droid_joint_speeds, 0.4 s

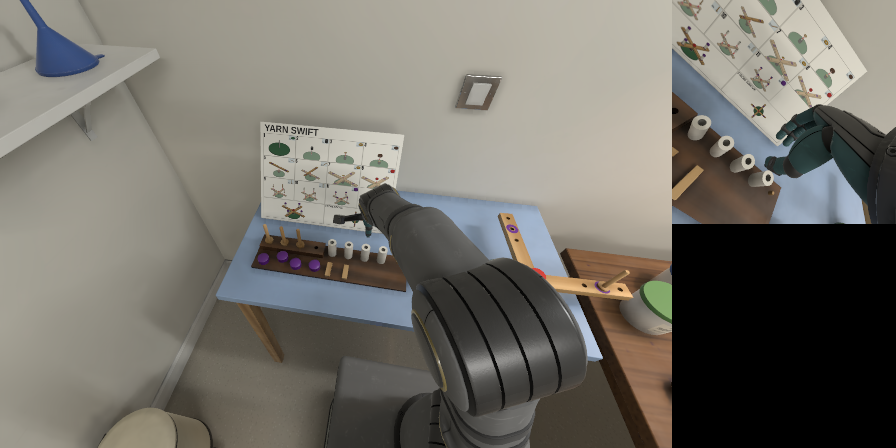R joints -82 15 -60 119 -9 21 34, 469 161 143, -1 0 -100, 100 -2 -1, 28, tips 13 19 104, 18 59 105, 3 59 106. Torso joints 514. Base. Camera 15 172 682, 64 11 -76, 17 -99 0

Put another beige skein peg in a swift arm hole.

[0.08, 0.44, 0.45, -0.49, 0.24, 0.10, 0.05, 0.65, 0.000, 0.000, 0.000, 0.000, 0.000, 0.000, 0.000, 0.000, 0.000, 0.000, 0.000, 0.000, 0.000]
